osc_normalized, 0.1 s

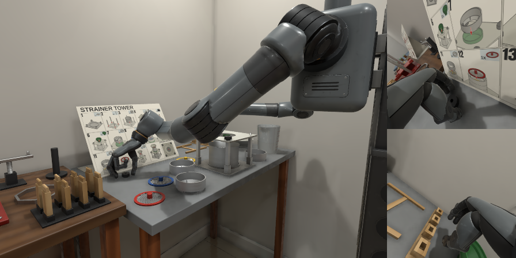R 698 -374 106, 24 -4 -97, 96 -12 24, 38, tips 16 20 123, 26 74 125, 6 74 125, -13 40 66. L 672 285 19, -2 1 -100, -54 -84 0, 45, tips 17 -16 124, 26 -78 124, 6 -78 124, -13 -40 66. Base. Camera -35 775 312, 60 -79 -15, -80 -61 0

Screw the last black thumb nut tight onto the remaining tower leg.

[0.000, 0.000, 0.000, 0.000, 0.000, 0.000, 0.22, 0.000, 0.000, 0.000, 0.000, 0.000, 0.000, 0.000, 0.000, 0.000, 0.000, 0.000, 0.000, 0.000, 0.000, 0.000, 0.000, 0.000, 0.000, 0.20, 0.000, -0.042, 0.000, 0.002, 0.032, 0.000, 0.000, 0.030, 0.000, 0.000, 0.000, 0.000, 0.000, 0.000, 0.000]
